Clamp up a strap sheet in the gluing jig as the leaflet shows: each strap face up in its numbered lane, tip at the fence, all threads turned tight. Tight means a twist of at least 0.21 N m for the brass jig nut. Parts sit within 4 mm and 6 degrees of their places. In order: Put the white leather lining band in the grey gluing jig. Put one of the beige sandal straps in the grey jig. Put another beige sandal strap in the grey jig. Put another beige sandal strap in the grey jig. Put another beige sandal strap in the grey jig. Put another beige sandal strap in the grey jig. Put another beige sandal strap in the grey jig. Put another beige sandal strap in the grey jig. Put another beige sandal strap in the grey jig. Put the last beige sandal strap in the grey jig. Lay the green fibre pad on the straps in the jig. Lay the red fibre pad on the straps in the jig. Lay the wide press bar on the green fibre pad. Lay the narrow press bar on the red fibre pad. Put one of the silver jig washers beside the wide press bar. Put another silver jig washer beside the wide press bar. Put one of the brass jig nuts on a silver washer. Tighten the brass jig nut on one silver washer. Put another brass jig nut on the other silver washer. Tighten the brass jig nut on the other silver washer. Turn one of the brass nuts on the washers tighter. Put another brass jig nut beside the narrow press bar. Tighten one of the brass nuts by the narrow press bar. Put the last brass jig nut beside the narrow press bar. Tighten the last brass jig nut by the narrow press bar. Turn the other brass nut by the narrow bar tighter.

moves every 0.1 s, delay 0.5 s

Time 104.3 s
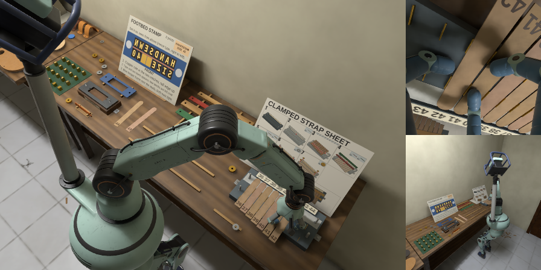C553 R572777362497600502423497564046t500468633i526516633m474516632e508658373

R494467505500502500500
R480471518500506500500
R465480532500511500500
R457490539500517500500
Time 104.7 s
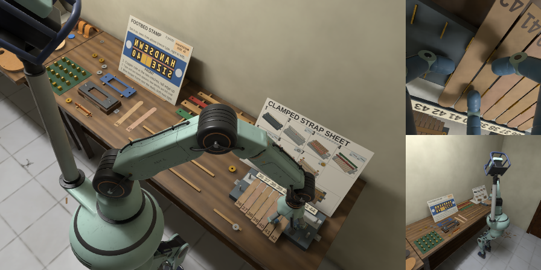C553 R572774362497600502423497564047t500468633i527516633m473516632e507656373

R454497541500523501500
R454501541500528501500
R455501540501530500500
R455500541501531500500
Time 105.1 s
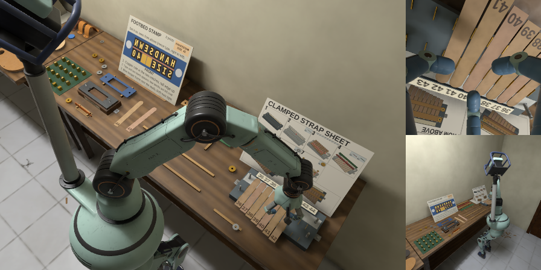C553 R564762369498600502430498571047t500468633i527516633m473516633e497644377

R454500542501531501500
R455500541501531501500
R456501541501531501500
R455501541501531501500
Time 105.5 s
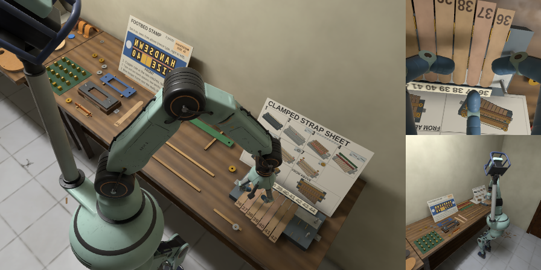C553 R544761387500600502463498593047t500468633i527516633m473516633e484635386

R454500541501532501500
R455500541501532501500
R455500542501531501500
R455500542501531501500
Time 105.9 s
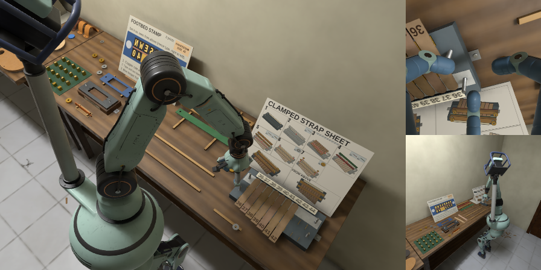C553 R524761405501600502510498600047t500468633i527516633m473516633e471629393

R454500542501531501500
R454500542501531502500
R455500542501531502500
R455500542501531501500
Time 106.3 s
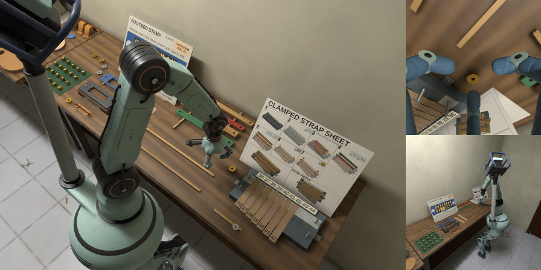C553 R504761423502600501555498584047t500468633i527516633m473516633e461626397

R454501542501531501500
R454501542502531502500
R454500542502532502500
R454500542501532502500
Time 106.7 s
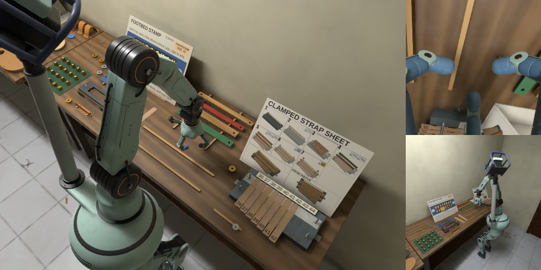C553 R484761441502600500587499549047t500468633i527516633m473516633e454625402

R454500542501531501500
R455500542501531501500
R454501543501531502500
R454503543501527502500
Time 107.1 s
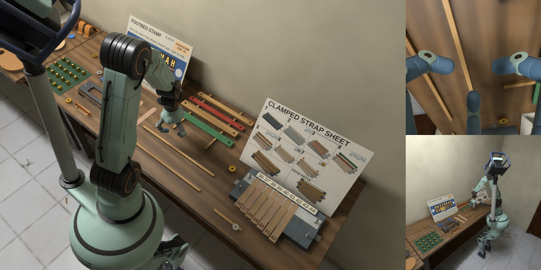C553 R464761458502600500600498503047t500468633i527516633m473516633e449627410

R456507541501522501500
R465521532501515501500
R477535522501509501500
R488535512
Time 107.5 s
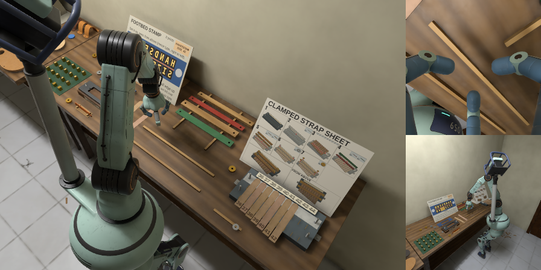C553 R444761476501600499591499458047t500468633i527516633m473516633e443631421

R496526505501501501500
R500513500
hold
R501501500
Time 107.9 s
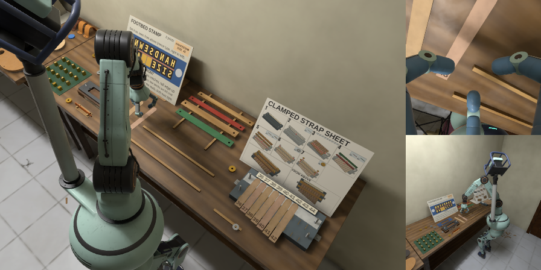C553 R429769490501600499577499437047t500468633i527516633m473516633e437640434

hold
hold
hold
R500506500
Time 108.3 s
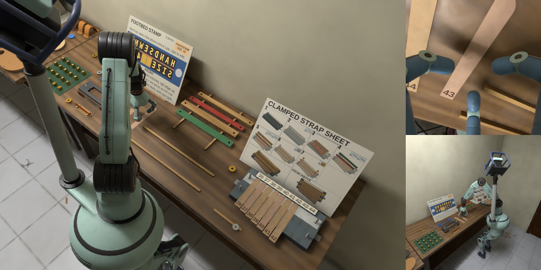C553 R428776491500600500577500436047t500468633i527516633m473516633e436644438

R501513500
R501518500
R501518500
R501514500
R501509500
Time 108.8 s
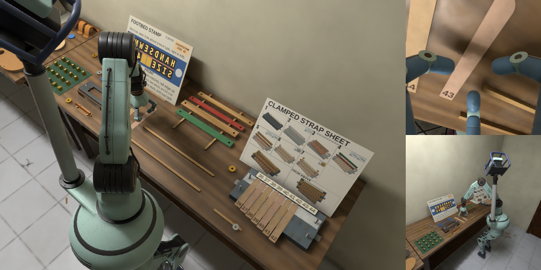C553 R428777491500600500577500436047t500468633i527516633m473516633e436645439

hold
hold
Rt500505500i495497500m505497500
Rt500511500i490494500m509494500
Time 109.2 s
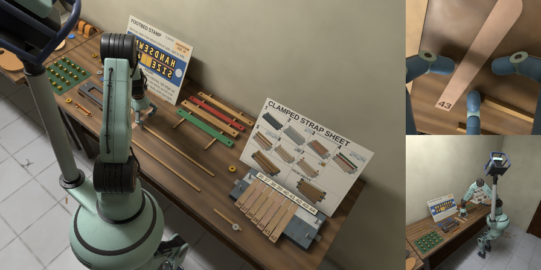C553 R428784491500600500577500436047t500468633i527516633m473516633e436649443

hold
Rt500505500i496498500m504498500
Rt500500499m500499499
Rt500502498i498497498m502497498
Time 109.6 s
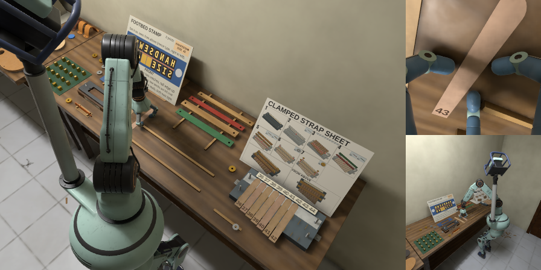C553 R428786491500600500577500436046t500469633i527515632m474515632e436650444

R500501500i497497498m503497498
Rt500503498
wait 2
R500496500t500503499
R500491500
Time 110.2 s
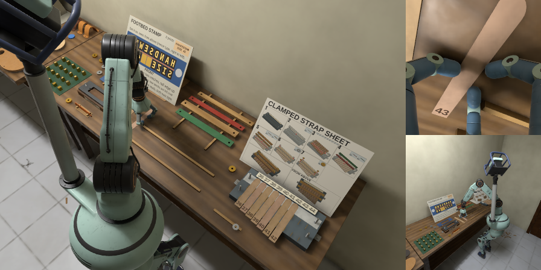C553 R429786491500600500577500436032t500475633i519512633m480512632e436650444

R500489500
R500488500
R500485500
R500480500
R502468498
